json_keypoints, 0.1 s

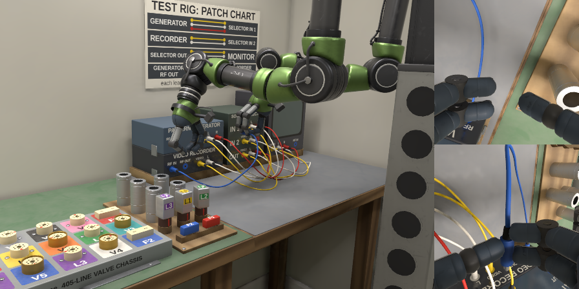R 376 94 175, 8 57 -82, -4 82 57, 4, tips 0 -11 126, 12 10 130, -12 11 130. L 417 289 142, 5 -13 -99, -14 98 -14, 19, tips 0 19 129, 12 -17 131, -12 -18 131. Base. Camera -388 1056 413, 66 -72 -21, -74 -68 3
{"right": {"points": [366.9, 24.8, 272.4, 376.9, 83.7, 167.7, 376.0, 103.4, 181.4], "thumb": [0.0, -10.6, 126.3], "index": [11.5, 10.4, 130.0], "middle": [-11.5, 10.7, 130.5]}, "left": {"points": [410.5, 305.3, 260.5, 414.1, 308.7, 139.0, 419.5, 270.2, 144.5], "thumb": [0.0, 18.9, 129.1], "index": [11.5, -17.3, 130.8], "middle": [-11.5, -17.7, 130.8]}, "base": [0.0, 0.0, 0.000]}

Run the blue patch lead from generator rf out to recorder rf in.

{"right": {"points": [400.6, 79.1, 258.9, 410.5, 139.6, 155.3, 409.8, 156.0, 166.7], "thumb": [0.0, -1.5, 121.2], "index": [11.5, 1.9, 125.6], "middle": [-11.5, 1.4, 125.4]}, "left": {"points": [360.9, 329.9, 280.7, 358.7, 336.0, 159.2, 372.0, 299.0, 163.6], "thumb": [0.0, 19.5, 129.9], "index": [11.5, -17.5, 131.0], "middle": [-11.5, -17.2, 130.6]}, "base": [-0.1, 0.0, 0.000]}
